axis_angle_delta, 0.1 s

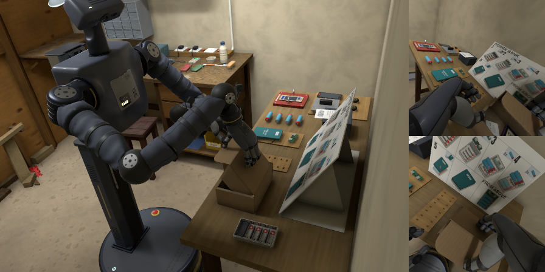R 558 -51 163, -41 10 -91, 91 0 -41, 80, tips 15 -1 124, 21 94 125, 4 95 125, -12 95 121, -28 96 107. L 494 61 129, 75 -44 -48, -51 -86 0, 26, tips 15 -26 124, 21 -67 125, 4 -67 125, -12 -67 122, -27 -69 109. Base. Camera 877 -850 780, -40 74 -53, 91 41 -12

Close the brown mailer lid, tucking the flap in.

right position: -0.2 0.0 -0.1; rotation: -0.11 -0.70 -0.71 1.4; gripper: 6.9; thumb: 0.0 1.0 0.0; index: 0.0 -0.9 0.0; middle: 0.0 -0.9 0.0; ring: 0.0 -0.9 0.0; little: 0.0 -0.7 0.2
left position: 0.3 0.6 -0.1; rotation: 0.94 -0.14 -0.32 1.6; gripper: 3.0; thumb: 0.0 0.4 0.0; index: 0.0 -0.4 0.0; middle: 0.0 -0.4 0.0; ring: 0.0 -0.4 0.0; little: 0.0 -0.4 0.0
base: 0.0 0.0 0.0
